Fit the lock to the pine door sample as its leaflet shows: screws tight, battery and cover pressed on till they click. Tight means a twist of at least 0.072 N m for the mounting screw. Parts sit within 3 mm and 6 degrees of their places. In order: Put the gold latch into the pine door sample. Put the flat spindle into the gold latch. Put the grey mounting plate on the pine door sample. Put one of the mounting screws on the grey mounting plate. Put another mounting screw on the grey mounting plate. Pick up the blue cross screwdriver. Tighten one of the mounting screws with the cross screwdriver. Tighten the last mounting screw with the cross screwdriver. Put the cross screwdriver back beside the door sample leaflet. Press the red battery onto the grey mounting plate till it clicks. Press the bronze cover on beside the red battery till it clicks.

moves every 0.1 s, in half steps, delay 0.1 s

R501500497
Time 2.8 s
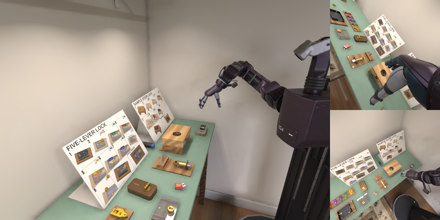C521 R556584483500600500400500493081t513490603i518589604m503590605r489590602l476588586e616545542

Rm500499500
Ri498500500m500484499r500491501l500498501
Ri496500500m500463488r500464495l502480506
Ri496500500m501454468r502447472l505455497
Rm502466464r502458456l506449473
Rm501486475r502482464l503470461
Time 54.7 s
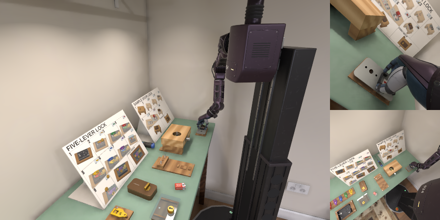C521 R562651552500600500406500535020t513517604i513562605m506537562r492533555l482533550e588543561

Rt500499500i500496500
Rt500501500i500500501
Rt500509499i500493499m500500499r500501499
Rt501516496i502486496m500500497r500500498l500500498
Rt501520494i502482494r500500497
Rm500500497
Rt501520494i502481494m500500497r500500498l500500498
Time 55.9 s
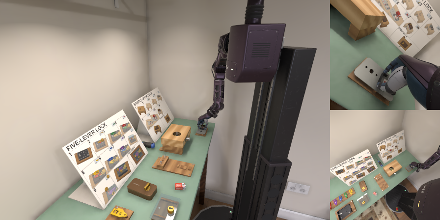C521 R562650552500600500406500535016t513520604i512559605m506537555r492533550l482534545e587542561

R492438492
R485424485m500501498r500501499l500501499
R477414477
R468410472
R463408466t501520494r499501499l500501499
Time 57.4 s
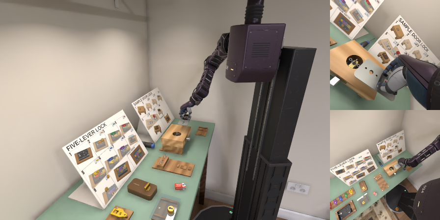C521 R523618517500600500406500535016t512520604i512559605m506538552r491536547l482536542e574542562

R449522452
R467524469
R483522481
R494514492
hold
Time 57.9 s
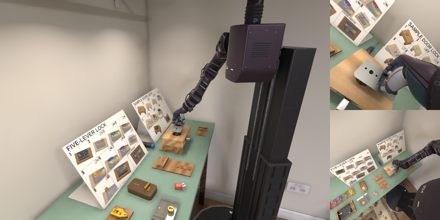C521 R515623510500600500406500535016t512520604i512559605m506538552r491536547l482536542e570552555

hold
hold
hold
hold
hold
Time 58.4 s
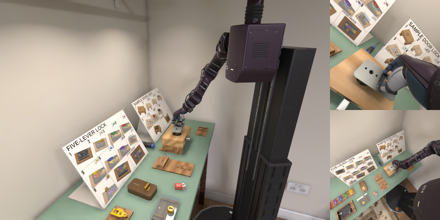C521 R515623510500600500406500535016t512520604i512559605m506538552r491536547l482536542e570552555

R501500497
hold
hold
R501498497
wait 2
R499504498498500501500
R501508497496500502500
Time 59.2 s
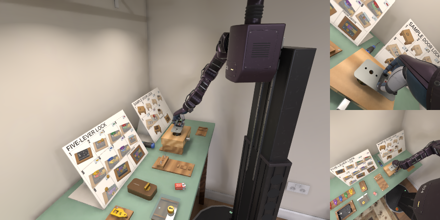C521 R515624510500600500406500535016t512520604i512559605m506538552r491536547l482536542e570552555

R501510497494502501500
R501510497
R499510498498500501500
R499510498
R501510497498500501500
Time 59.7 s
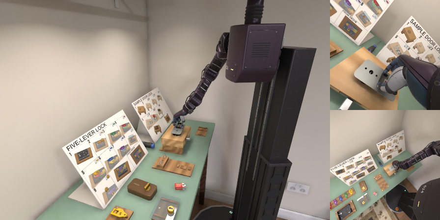C521 R515627510499600497406500535016t512520604i512559605m506538552r491536547l482536542e571553554

R501510497
R502510499
R500510500
R500510500
R499506498
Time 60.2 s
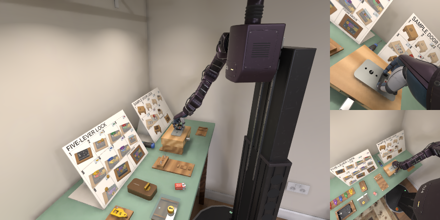C521 R516630510499600496407501536016t512520604i512559605m506538552r491536547l482536542e572554553

R498502496
R498500494
R500500496
R503500497
R504500498
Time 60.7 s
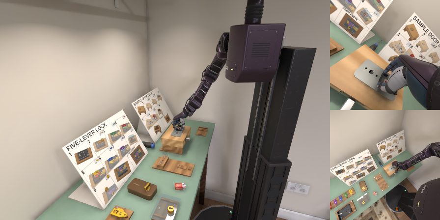C521 R516631509499600496407501536016t512520604i512559605m506538552r491536547l482536542e572555553

R503502501498500501500
R501502502496500502500
R498502501494500502500
R499502498493500503500
R499502498493500503500
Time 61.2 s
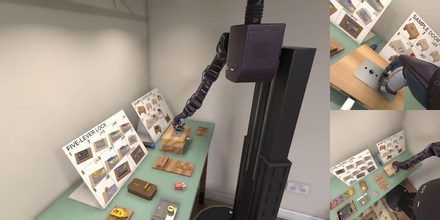C521 R516631510497600492407501536016t512520604i512559605m506538552r491536547l482536542e573554553

R500502500494500502500
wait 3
R499500498t501511498i502489498
Rt500501500i500499500
Rt500498500i500502500
Rt500496500i500504500
Rt500492500i500508500m500499502r500500501l500500501
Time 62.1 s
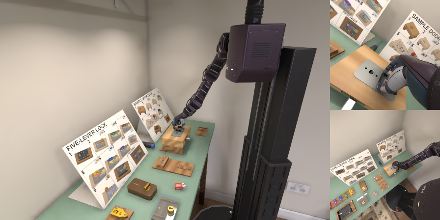C521 R516632510496599489407500536019t512518604i512561605m506538552r491536547l482536542e573554554

R498500496i500506500m500499506r500499505l500499503
Rm500498506r500499504l501498505
R499500498t501499500m500499506r500498504l500499503
R499494498m500500504r500499504l501498503
R499482498i501500500r500500504l500499503
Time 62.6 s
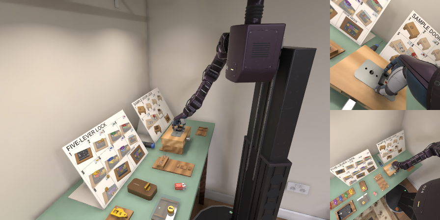C521 R515632510496599489407501536029t512511605i512567605m506536560r492534552l482534547e573554554

R499470498m500501502
R501466497e492478517
R501472497500498500500
hold
R499496498
